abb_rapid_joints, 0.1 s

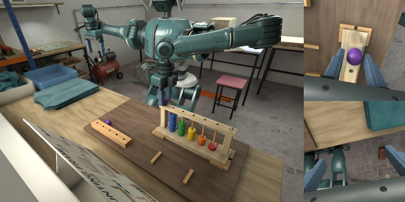R joints 120 82 -90 131 -66 110 -127, 286 -321 282, 0 0 -100, 0 -100 0, 110. L joints 120 55 -116 124 -77 80 150, 370 217 181, 0 0 -100, -100 7 0, 37. Torso joints 334. Base. Camera 848 534 530, -66 -53 -52, -61 79 -3
T_ROB_R: MoveAbsJ [120.4,82.1,-89.6,130.9,-65.8,109.8,-126.9], vmax, fine, tool0;
T_ROB_R: g_MoveTo 110.0;
T_ROB_L: MoveAbsJ [119.7,55.2,-116.2,123.8,-77.0,80.1,149.8], vmax, fine, tool0;
T_ROB_L: g_MoveTo 37.1;
Set_torso [333.6];
Set_base [0.0,0.0,0.0];

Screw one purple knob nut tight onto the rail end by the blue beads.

T_ROB_L: MoveAbsJ [119.9,55.1,-116.4,123.8,-76.8,80.1,161.4], vmax, fine, tool0;
T_ROB_L: g_MoveTo 24.1;
Set_base [0.0,-0.1,0.0];
